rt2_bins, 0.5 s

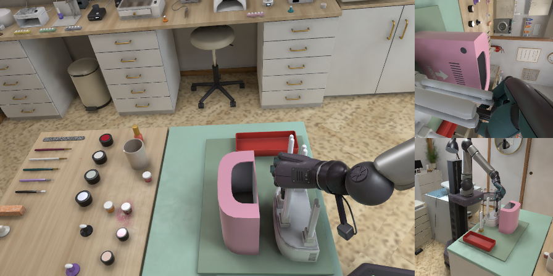R 477 -58 1026, 13 -75 -64, 98 17 0, 7, tips 15 28 124, 16 56 126, 6 43 74, -10 40 66, -21 39 59. Camera 494 455 1644, 23 -68 -70, -97 -22 -10

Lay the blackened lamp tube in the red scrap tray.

0 128 128 128 128 128 128 255 131 151 118 133 105 115 127 128 124 128 128 124 129 128 124
